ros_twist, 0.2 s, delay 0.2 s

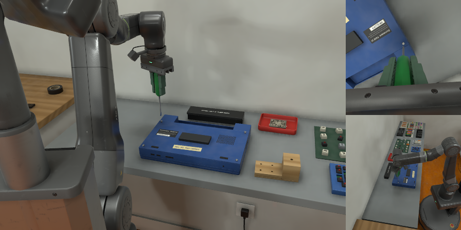R 534 -116 989, 0 0 -100, 70 71 0, 24. Base. Camera -486 -192 1438, 88 3 -47, 0 -100 -5

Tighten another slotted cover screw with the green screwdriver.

twist: {linear: {x: 0.004, y: 0.003, z: -0.047}, angular: {x: 0.00, y: 0.00, z: 0.03}}
gripper: {position: 0.000}
cmd_vel: {linear: {x: 0.000, y: 0.000}, angular: {z: 0.00}}
